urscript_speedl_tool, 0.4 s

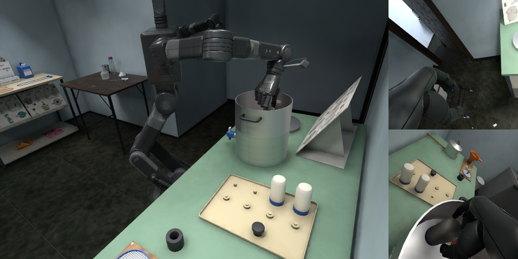R 266 397 845, 0 100 -1, -64 -1 -77, 38, tips 15 10 124, 15 83 125, 7 44 70, -10 41 61, -22 40 56. L 217 302 1596, 0 100 0, -100 0 -2, 26, tips 15 -26 124, 24 -67 125, 6 -67 125, -10 -41 66, -21 -39 60. Base. Camera 641, -4 48 88, 100 8 0

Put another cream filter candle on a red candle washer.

speedl(in_tool([0.003, 0.001, 0.000, 0.01, -0.01, -1.73]), a=5) # right
rq_move(156) # right
set_thumb([0.000, 0.002, 0.000]) # right
set_index([0.000, 0.000, 0.000]) # right
set_middle([0.000, 0.000, 0.003]) # right
set_ring([0.000, -0.001, 0.006]) # right
set_little([-0.001, 0.000, 0.003]) # right
speedl(in_tool([-0.001, 0.000, 0.000, 0.00, 0.00, 0.00]), a=5) # left
rq_move(187) # left
set_thumb([0.000, 0.000, 0.000]) # left
set_index([0.000, 0.000, 0.000]) # left
set_middle([0.000, 0.000, 0.000]) # left
set_ring([0.000, 0.000, 0.000]) # left
set_little([0.000, 0.000, 0.000]) # left
set_base([0.000, 0.000, 0.000])
